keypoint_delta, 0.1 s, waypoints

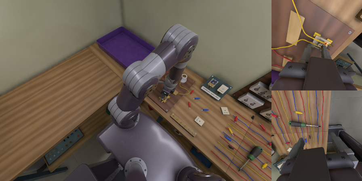R 590 568 -86, 1 100 1, -62 1 -79, 94. L 199 714 361, -4 100 3, -49 1 -87, 38. Base. Camera 740, 0 88 48, 100 0 0

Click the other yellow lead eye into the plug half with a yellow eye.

R501500502498501499501499497 L497513498503500502503499502 B500500500
